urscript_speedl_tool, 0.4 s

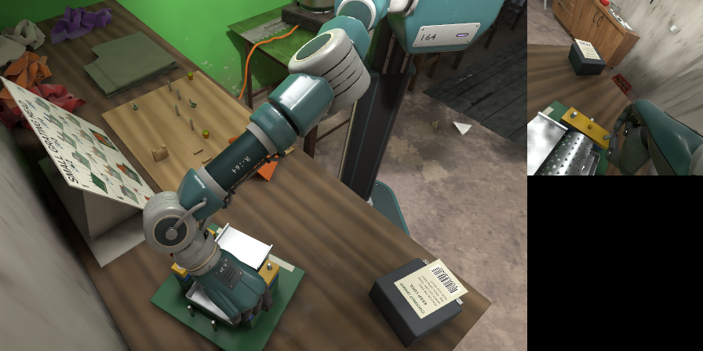R -42 630 242, 1 100 0, 86 -1 -51, 3, tips 18 33 106, 18 58 108, 6 44 67, -10 42 59, -21 41 54. Base. Camera 1556, -1 77 64, 100 2 0

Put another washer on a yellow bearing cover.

speedl(in_tool([0.006, 0.000, 0.019, -0.01, -0.02, 0.00]), a=5)
rq_move(255)
set_thumb([0.000, 0.000, 0.000])
set_index([0.000, 0.000, 0.000])
set_middle([0.000, 0.000, 0.000])
set_ring([0.000, -0.003, 0.003])
set_little([0.000, 0.000, 0.000])
set_base([0.000, 0.000, 0.000])
